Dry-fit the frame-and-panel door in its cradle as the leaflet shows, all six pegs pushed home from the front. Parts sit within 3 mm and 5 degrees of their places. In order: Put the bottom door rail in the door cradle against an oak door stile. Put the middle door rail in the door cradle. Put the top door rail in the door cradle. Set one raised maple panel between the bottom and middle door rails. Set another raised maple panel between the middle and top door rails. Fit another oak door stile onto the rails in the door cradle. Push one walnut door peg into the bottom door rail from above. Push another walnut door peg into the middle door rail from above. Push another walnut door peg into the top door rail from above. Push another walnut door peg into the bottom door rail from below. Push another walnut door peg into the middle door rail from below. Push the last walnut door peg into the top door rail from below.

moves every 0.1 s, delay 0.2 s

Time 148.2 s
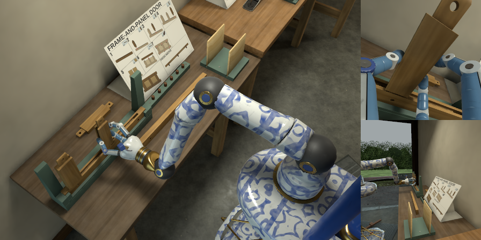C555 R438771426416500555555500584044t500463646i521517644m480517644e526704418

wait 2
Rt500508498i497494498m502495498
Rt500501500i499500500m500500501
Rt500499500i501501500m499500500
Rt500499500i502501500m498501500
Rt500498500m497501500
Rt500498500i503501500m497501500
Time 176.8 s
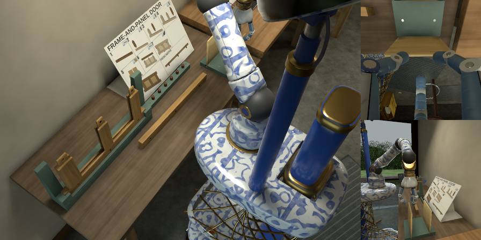C555 R565760544503600499590498543045t500470647i526515647m474515647e530666469

hold
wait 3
R501498497
R501497496
hold
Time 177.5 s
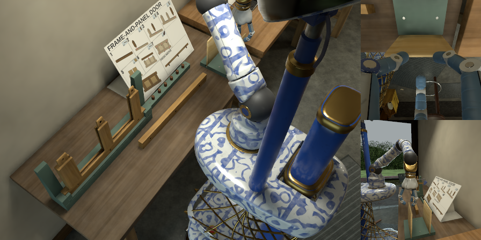C555 R565761544504600497590498543045t500470647i526515647m474515647e530667470

hold
hold
R500508500
R499518502500500500500
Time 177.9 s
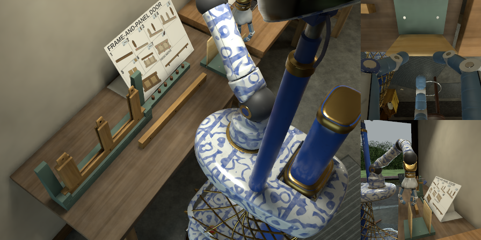C555 R565761543504600497590498543045t500470647i526515647m474515647e530667470

R500524502
R501526499
R501526498
R501526498t500503500i497498500m503498500
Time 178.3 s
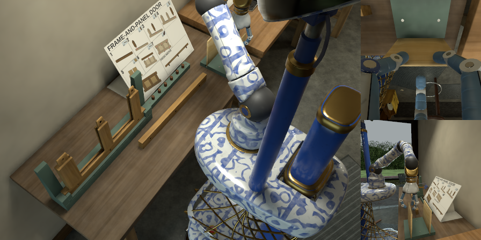C555 R565769545504600496590498543045t500470647i526515647m474515647e530670473

R501524499t500505500i496497500m505497500
R501520498t500505500i495497500e499534522
R501510498t500505500i495497500m505497500e498530518
R501503498t500505500i495498500m505497500
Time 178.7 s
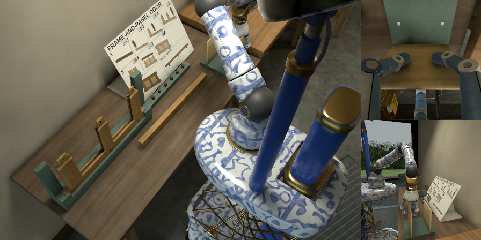C555 R565780545504600496590498543038t500473647i523513647m477513647e530675476

Rt500505500i495498500m505497500
Rt500505500i495497500m505497500
R502499498501500501500t500505500i495497500m505497500
R503499498502500501500t500503500i495497500m501500500
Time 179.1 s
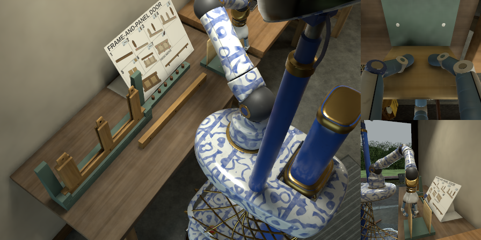C555 R565782544504600497590498543026t500479647i518511647m482510647e529677477

R503499497502500502500t500500499i494497499m500500499
R502499497i494497499
R503499497502500502500i494497499
Ri494498499
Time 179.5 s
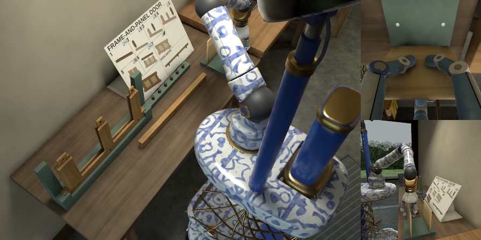C555 R565781544502600498590499543021t500481646i513507647m481511647e530676477

R502499498501500501500i494498499
Rt500499500i494498499
Rt500502500i495498498m505497498
Rt500507498i490495494m512493495
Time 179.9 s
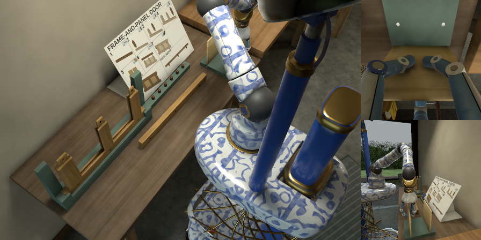C555 R566781544500600499590500543020t500481646i510505647m480511647e531675477

Rt500511495i484492489m518490491
Rt500510495i483493489m518490490
R502497498t500509496i484495491m519490490
R502489498i486498493
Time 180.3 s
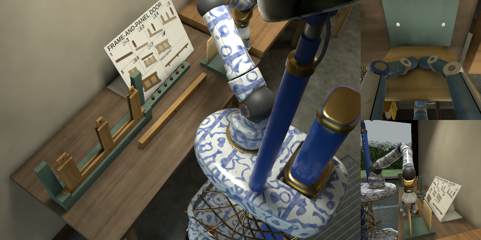C555 R566782544500600499590500543011t500487644i507499644m482509647e531675477

R501481499
R500478498501498500500
R499477498500496499500
R498474497499492499500i486499493
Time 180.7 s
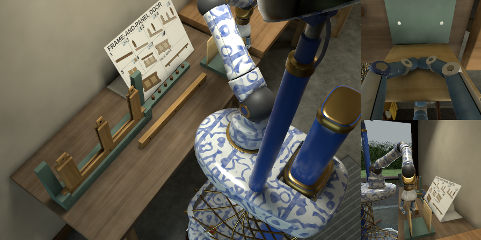C555 R566776544500600500590500544010t500488644i506498644m482510647e532671475

R495471495498487498500
R491469492498484498500
R485467489498482498500
R480466486498481498500e490506499
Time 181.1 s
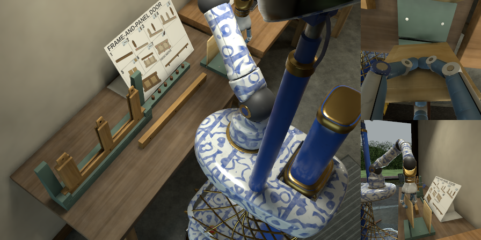C555 R563764542502600497581500559010t500488644i506498644m482510647e531666469

R477466483497481498500
R473467480497481498500t500506497i485500493m518488490
R472468477498481498500
R470469474498481498500
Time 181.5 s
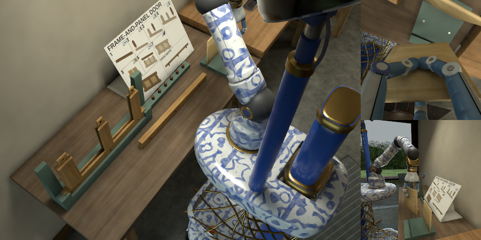C555 R553751536506600495561501579010t500488644i506499644m482510647e529658458

R468469472498482498500
R467470470498482498500
R467471468498481498500i485501493
R466472466498481498500
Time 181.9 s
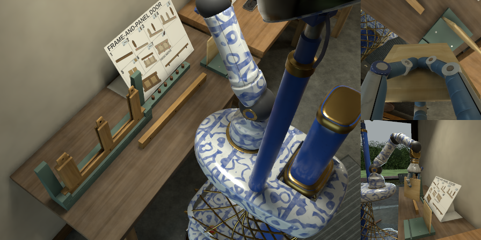C555 R540739525509599494537503593010t500488644i506499644m482509647e530649443

R465472463498481498500
R465473461498482499500
R466474459498482499500
R466475458497482499500i485502493m519488489
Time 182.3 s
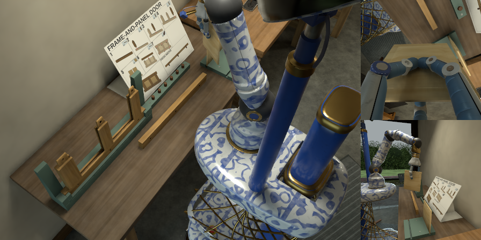C555 R526730511512599493510505599010t500488644i506499644m481509647e537642430

R466476456497482499500
R466478455498481499500
R468481456498483499500
R480487469498490499500
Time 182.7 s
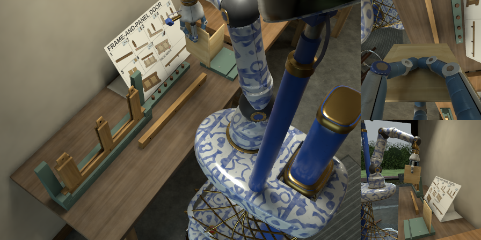C555 R514722498515599493485509598010t500488644i506499644m481509647e544639424

hold
R500497493500500500500
hold
Ri485503493
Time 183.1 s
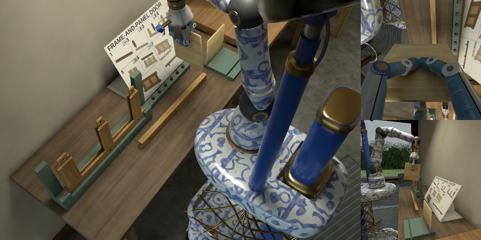C555 R507719490517598493472511595010t500488644i506499644m481509647e548638421

hold
hold
hold
R501498494
hold
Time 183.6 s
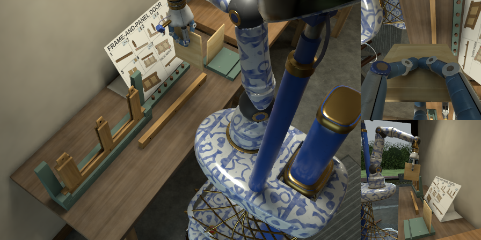C555 R507719489516598493472512595010t500488644i506499644m481509647e548638421

Rt499505497i486503494m520488488
hold
hold
R488491477500493500500
R474486460499485500500
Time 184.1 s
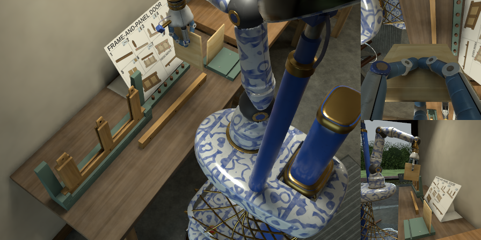C555 R507719490516598493472512595010t500488644i506499644m481509647e548638421

R467485451498481499500
R466487452497481500500e459510495
R467489453497482500500t499505498i486504494m521488488e457510493
R467490452497482500500
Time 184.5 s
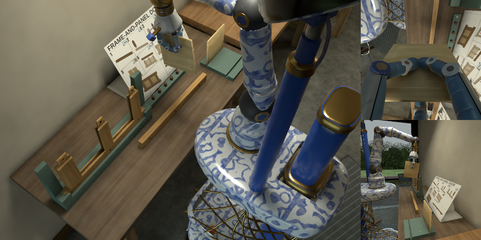C555 R494714474518598494449514585010t500488644i506499644m481509647e550637418

R466491453497481500500
R465493454497481501500
R465495455498481502500
R465496455498481502500
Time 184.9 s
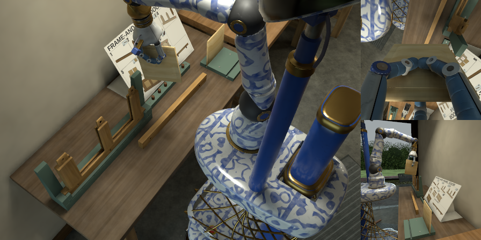C555 R480710456519598496427517567010t500488644i506499644m481509647e544638414

R464497456498482502500e453518490
R464499458498482502500
R463500459498481503500
R463500461498481503500t500507496i486496491m519490490
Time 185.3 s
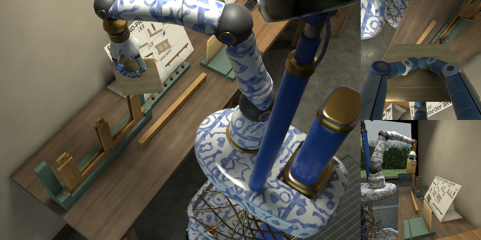C555 R464709439517599498411516544010t500488644i506499644m481509647e535642408

R464501462498482503500
R464503464498482504500
R465505467499481504500
R466506469499481504500i486498492
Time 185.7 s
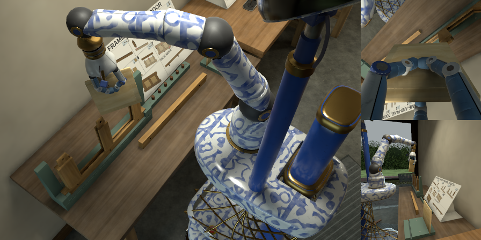C555 R448709424513599499402513517010t500488644i506498644m482510647e524647403

R467506471499482504500
R469507474499482505500
R473508478499481505500m519489490
R478509482500481505500
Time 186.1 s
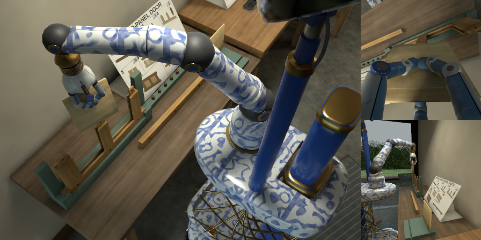C555 R434711412508600501401508489010t500488644i506498644m482510647e513655400

R483509486500483505500
R488508490500485505500e484513511
R494507494500488504500
R498506495500491502500i485499493
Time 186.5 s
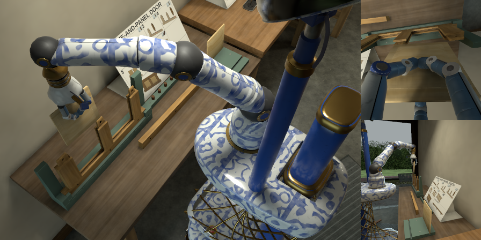C555 R425714407501600501407501464010t500488644i506498644m482510647e509660398

R499503497m518488490
R500502498501499501500
Ri485499492
hold
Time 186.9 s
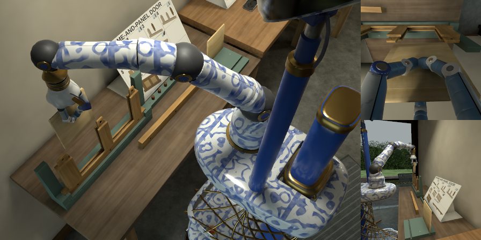C555 R424715406499600502410500457010t500488644i506498644m481509647e510659398

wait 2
R501502497500500500500
R502502496
hold
Ri485500492
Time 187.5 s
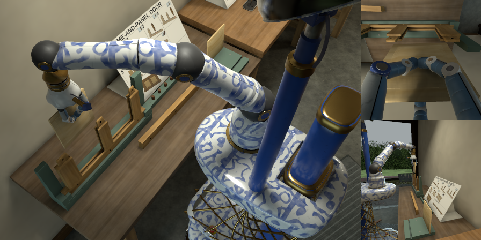C555 R424716406498600502410499457010t500488644i506498644m481509647e510659398

hold
hold
R503504496501502501500
R505507494502503503500
R505507494502502503500
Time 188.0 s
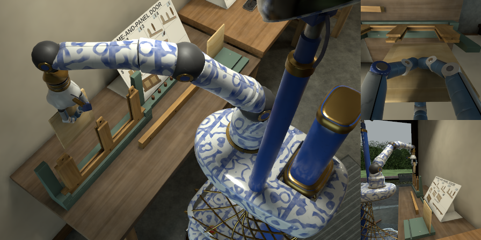C555 R424716406498600502410499457010t500488644i506498644m481509647e511658397

R503506495501501502500
R501507497
R501509497
R501512497
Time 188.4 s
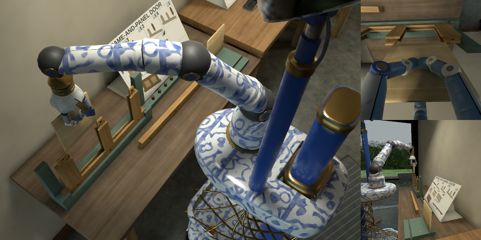C555 R426718405495600503409496459010t500488644i506498644m481509647e514656396

R501514497
R501515498
R501513498
R501509498
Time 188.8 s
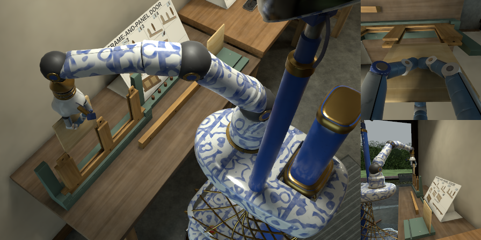C555 R426723405495600503409497459010t500488644i506498644m481509647e514656396

hold
hold
Ri485501493
hold
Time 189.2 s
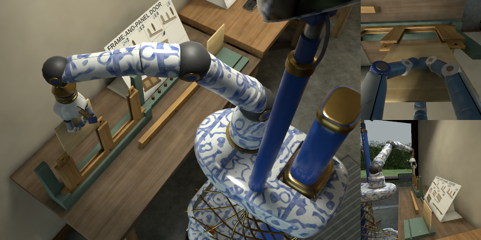C555 R426726405495600503409496459010t500488644i506498644m481509647e513657396

R501502497
R501504497501500500500i485501492
R501506497
R501506497
R500507498
R500507498
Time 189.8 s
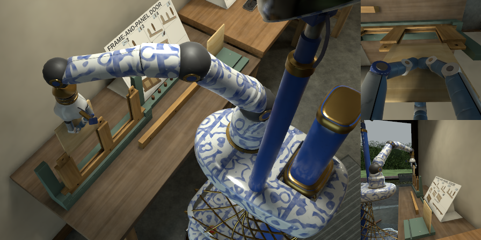C555 R426727405495600504409497459010t500488644i506499644m481509647e513657395

hold
hold
hold
Rm519488489
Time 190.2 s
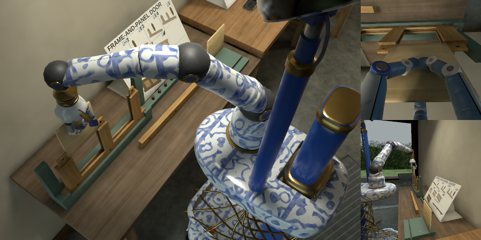C555 R426729405495600504409497459010t500488644i506499644m481509647e513657395

R501503497
R501512497
R501522497
R501530498
R500533498
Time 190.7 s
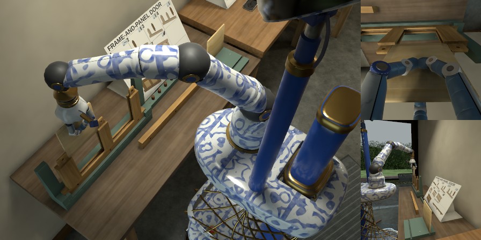C555 R426732404495600504409497459010t500488644i506499644m481509647e513658395

R500534498
R501534497i485502493
R501534497e482515509
R501533498
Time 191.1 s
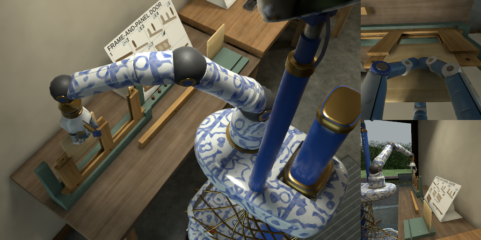C555 R426744404495600504409497459010t500488644i506499644m481509647e510660394

R501530498
R501524498
R501518497500499500500
R500512497
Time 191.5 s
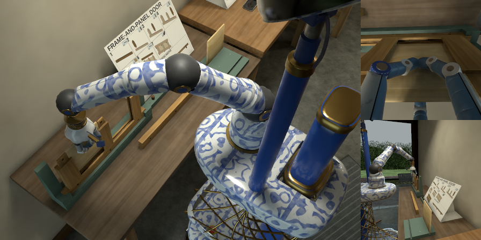C555 R426759404495600504409497459010t500488644i506499644m481509647e507664392

R501510498
R501509498
R501506498
hold
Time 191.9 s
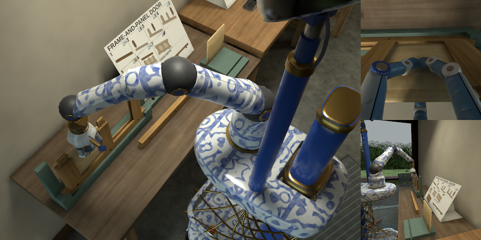C555 R426764404495600504409497458010t500488644i506499644m481509647e505666392

Rt500506497
hold
Rt500505498i490498495m515491492
Rt500502499i496500498m505497498
R500502498t500499500i500501500m499500500
Rt500499500i501501500m499501500
Rt500498500i502501500m499501500
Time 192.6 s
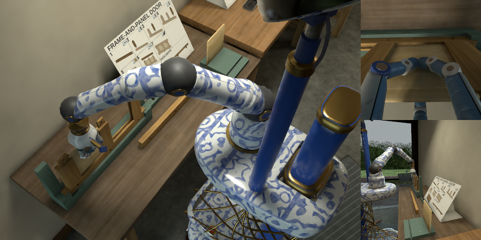C555 R426764404495600504409497458012t500487644i506499644m480510647e505666392

Rt500498500i502502500m499501500
Rt500494500i507505500m496502499
Rt500492501i513511501m496503499
Rt500493502i512510502m498502499
Rm501501500
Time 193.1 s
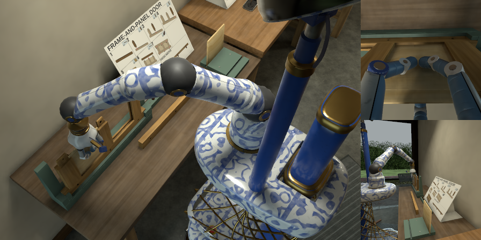C555 R426765404495600504409497458021t500482644i511502644m477512647e505666392

Rt500498501i503504501m503499500
Rt500498501i501502501m503499500
hold
hold
